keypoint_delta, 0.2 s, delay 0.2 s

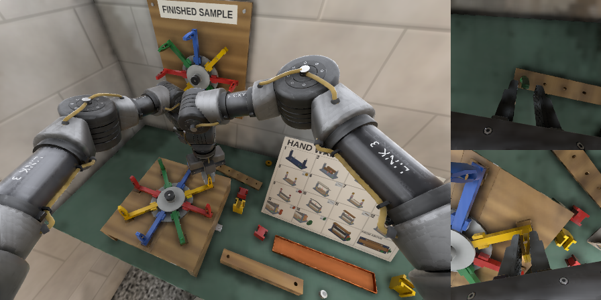R -57 534 358, 4 100 -8, 92 0 40, 13. L -136 582 571, 12 97 21, 86 0 -51, 24. Base. Head 0 47. Camera 669, 0 73 68, 100 0 0

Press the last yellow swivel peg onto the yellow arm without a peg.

R500502500511500504488500494 L501538501499500501499500501 B500500500
